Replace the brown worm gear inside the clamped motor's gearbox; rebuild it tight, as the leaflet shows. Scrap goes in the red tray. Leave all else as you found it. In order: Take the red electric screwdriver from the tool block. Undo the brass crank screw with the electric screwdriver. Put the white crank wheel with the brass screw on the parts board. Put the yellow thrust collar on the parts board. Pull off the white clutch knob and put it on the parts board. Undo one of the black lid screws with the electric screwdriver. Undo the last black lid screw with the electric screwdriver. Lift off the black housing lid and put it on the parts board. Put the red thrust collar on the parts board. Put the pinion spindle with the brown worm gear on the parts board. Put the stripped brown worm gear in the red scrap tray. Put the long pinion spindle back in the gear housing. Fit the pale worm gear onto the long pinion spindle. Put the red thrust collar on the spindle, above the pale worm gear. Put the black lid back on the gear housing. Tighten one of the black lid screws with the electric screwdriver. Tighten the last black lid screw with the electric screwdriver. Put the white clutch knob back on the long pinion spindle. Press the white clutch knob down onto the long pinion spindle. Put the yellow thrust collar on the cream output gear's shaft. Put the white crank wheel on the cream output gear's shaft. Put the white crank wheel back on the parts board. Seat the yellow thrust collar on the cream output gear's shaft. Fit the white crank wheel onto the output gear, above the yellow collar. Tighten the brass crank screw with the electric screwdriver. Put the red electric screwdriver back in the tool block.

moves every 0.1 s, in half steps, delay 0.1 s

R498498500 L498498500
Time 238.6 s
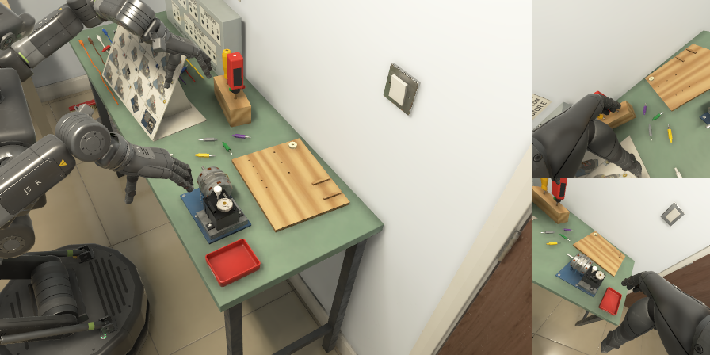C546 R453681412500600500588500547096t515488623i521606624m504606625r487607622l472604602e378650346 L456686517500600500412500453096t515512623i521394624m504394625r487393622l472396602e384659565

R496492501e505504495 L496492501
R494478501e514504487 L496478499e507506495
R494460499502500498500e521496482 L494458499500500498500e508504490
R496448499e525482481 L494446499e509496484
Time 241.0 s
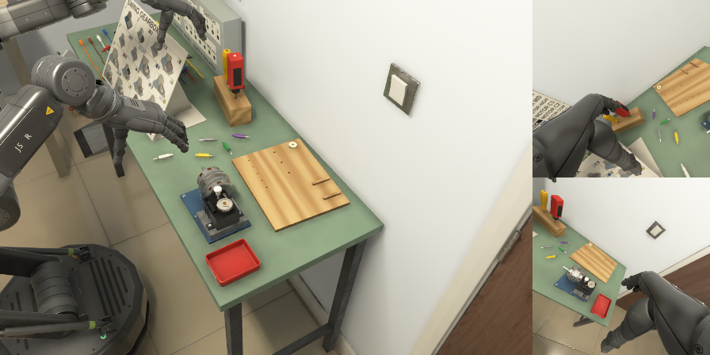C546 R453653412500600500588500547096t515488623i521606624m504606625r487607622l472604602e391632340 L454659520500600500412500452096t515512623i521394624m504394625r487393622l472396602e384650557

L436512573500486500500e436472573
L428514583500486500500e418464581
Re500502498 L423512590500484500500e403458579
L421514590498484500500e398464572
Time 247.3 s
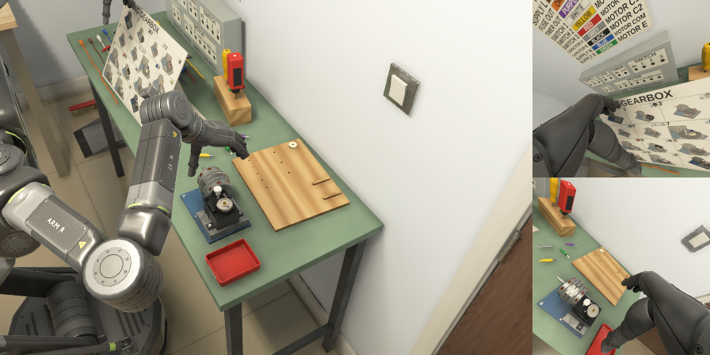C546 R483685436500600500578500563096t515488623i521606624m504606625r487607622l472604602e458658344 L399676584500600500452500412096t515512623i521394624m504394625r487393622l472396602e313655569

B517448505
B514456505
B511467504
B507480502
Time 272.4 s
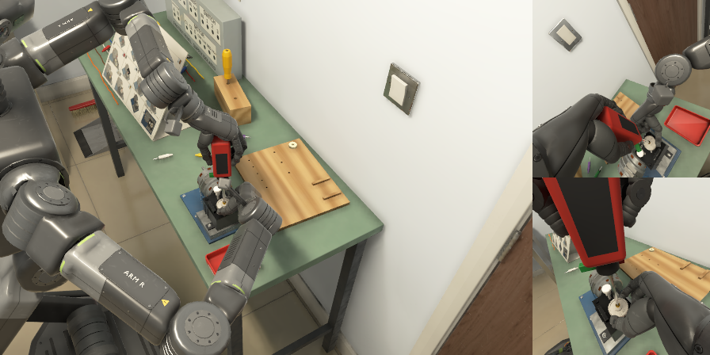C546 R485727442439574527541500591018t515525625i515569626m507545563r490543556l478542551e480683333 L485687441501600499400501490036t515480624i521430625m504429625r487432621l473433609e425634511

hold
hold
L496512503
hold
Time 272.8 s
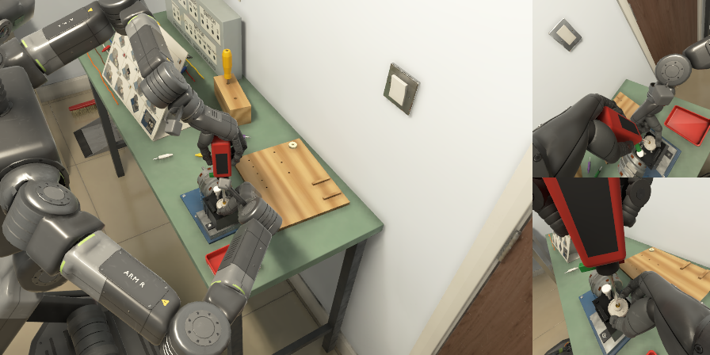C546 R485727442439574527541500591018t515525625i515569626m507545563r490543556l478542551e480683333 L485687441501600499400501490036t515480624i521430625m504429625r487432621l473433609e425634511

hold
L496510503t502461486m501512496r501505499
hold
hold
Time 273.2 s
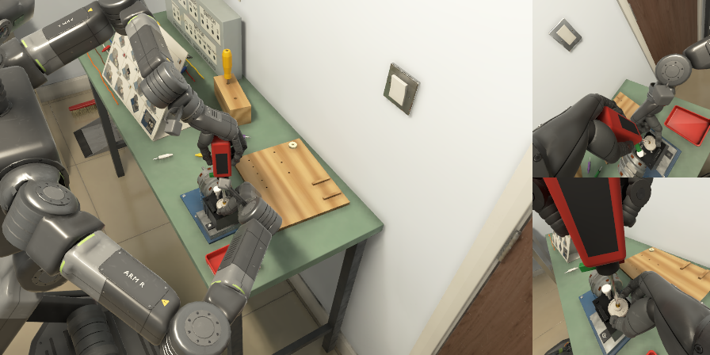C546 R485727442439574527541500591018t515525625i515569626m507545563r490543556l478542551e480683333 L485687441501600499400501490036t515480624i521430625m504429625r487432621l473433609e425634511

hold
hold
L496504503
L497498505
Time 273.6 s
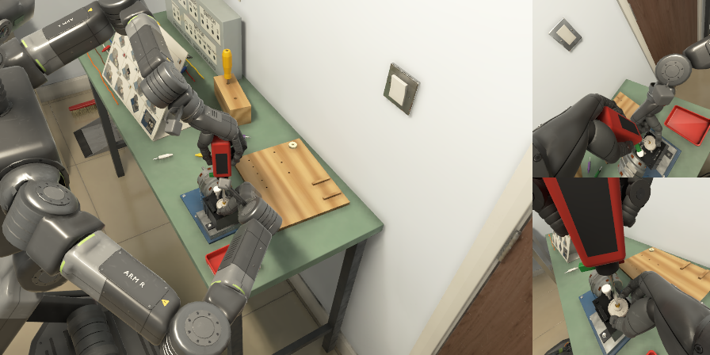C546 R485727442439574527541500591018t515525625i515569626m507545563r490543556l478542551e480683333 L485687441501600499400501490036t515480624i522430625m505429625r487432621l473433609e425634511

L497494505
L496490503
L494488501
L494486499
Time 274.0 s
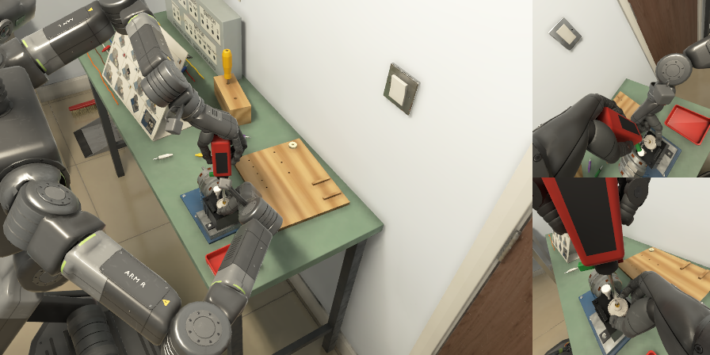C546 R485727442439574527541500591018t516524625i515569625m507545563r490543556l478542551e480683333 L484687441500600499400500490036t515480624i522430625m505429625r487432621l473433609e425633512

L494486499
L494482499
L496476501
L497468505
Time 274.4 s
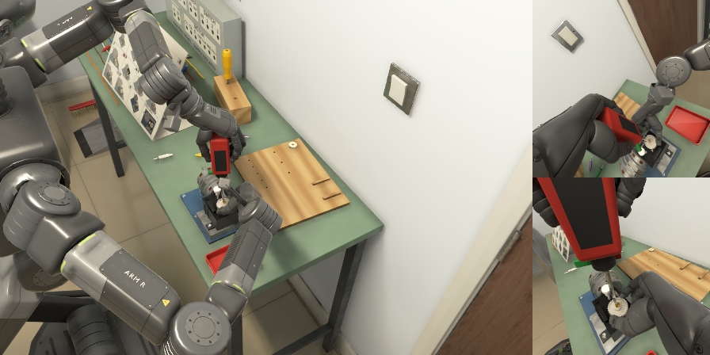C546 R485727442439574527541500591018t516524625i515569625m507545563r490543556l478542551e480683333 L484685441501600499400500490036t515480624i522430625m505429625r487432621l473433609e425632512

L491464516500498500500
L478464533500494500500
L457474555500492500500
L441486574500490500500e448488561
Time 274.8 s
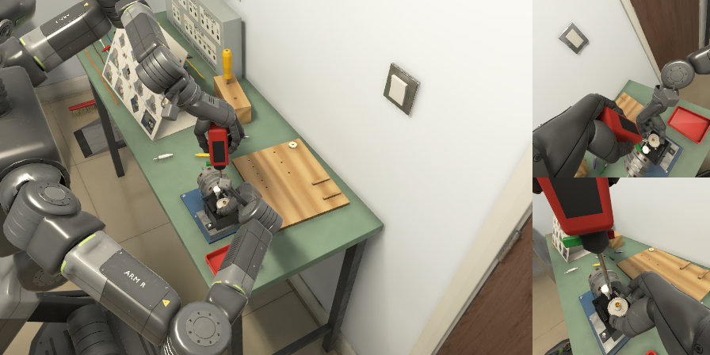C546 R485727442439574527541500591018t516524625i515569625m507545563r490543556l478542551e480683333 L482679444500600499401500488036t515480624i522430625m505429625r487432621l473433609e422630514

L432496584500488500500e439492566
L431496586500486502500e433494568
R498494500 L430496584500486502500e431504566
R498490500 L430496584500488502500e424506563
